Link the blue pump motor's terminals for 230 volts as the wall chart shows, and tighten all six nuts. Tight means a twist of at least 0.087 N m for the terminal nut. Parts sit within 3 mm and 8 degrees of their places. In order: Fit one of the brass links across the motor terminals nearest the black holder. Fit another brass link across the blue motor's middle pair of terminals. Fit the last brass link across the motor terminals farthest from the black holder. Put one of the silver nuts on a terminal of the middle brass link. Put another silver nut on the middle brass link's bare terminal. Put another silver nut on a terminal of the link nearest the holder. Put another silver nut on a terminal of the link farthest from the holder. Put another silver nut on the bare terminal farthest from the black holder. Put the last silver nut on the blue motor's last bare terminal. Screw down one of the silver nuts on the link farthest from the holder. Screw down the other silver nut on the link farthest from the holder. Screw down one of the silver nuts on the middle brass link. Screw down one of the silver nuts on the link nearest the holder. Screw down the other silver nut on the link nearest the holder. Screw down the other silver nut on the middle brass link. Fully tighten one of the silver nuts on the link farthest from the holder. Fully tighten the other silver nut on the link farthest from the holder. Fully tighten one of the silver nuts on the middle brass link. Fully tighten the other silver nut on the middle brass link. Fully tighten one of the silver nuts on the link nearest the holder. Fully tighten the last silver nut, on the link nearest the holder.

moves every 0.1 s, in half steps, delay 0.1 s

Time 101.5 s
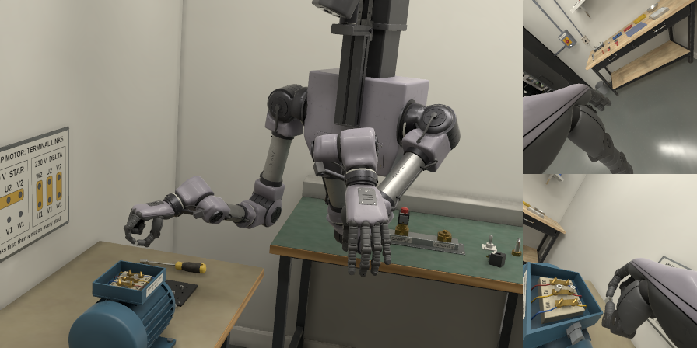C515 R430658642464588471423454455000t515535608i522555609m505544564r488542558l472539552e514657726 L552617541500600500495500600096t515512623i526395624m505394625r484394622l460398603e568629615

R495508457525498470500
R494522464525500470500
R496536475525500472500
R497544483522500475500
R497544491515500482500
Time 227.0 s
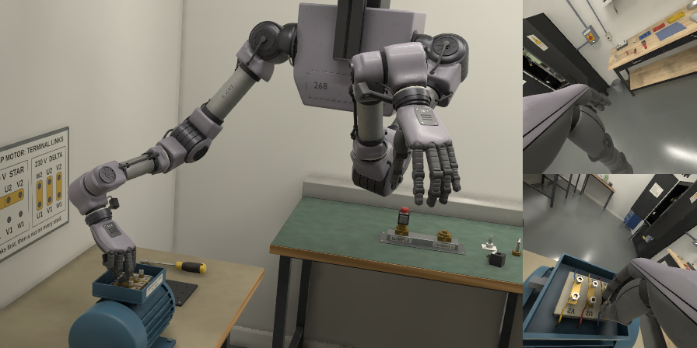C515 R427669616500600500582500442007t515536625i521558626m505558626r489540566l473538559e459597682 L567573512500600500477500597096t515512623i526395624m505394625r484394622l460398603e569585588

Rt500501500i499494500m500500499
Rt500503499i500498499m500497499
R499500502500506500500t501511496i500496498m500494497r500500498l500500499
R499500502500512500500t501516494i500495497m500492496r500500497l500500497
R499500502500524500500
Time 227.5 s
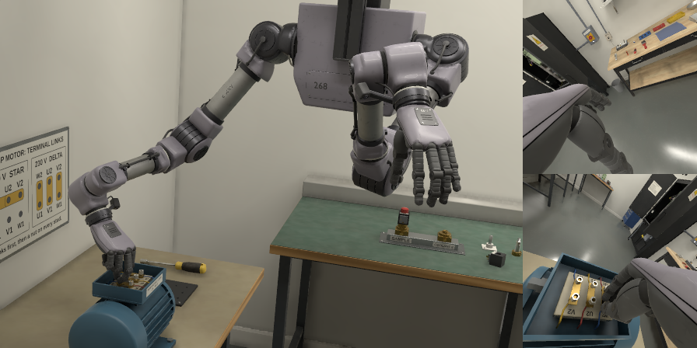C515 R427669616500600500580500440002t515538624i521554625m505557626r489540565l473538559e459597682 L568573512500600500477500597096t515512623i526395624m505394625r484394622l460398603e569585587

R501500503500538500500i500494497m500492496r500500497
R501500503500554500500t502514495i499493497m500492496r500500497l500500498
R502500501500570500500m500491496l500500498
R504500501500582500500t503516494m500490496r500500497l500500498
R504500501499590502500t503518493i499492497m500489495l500501498
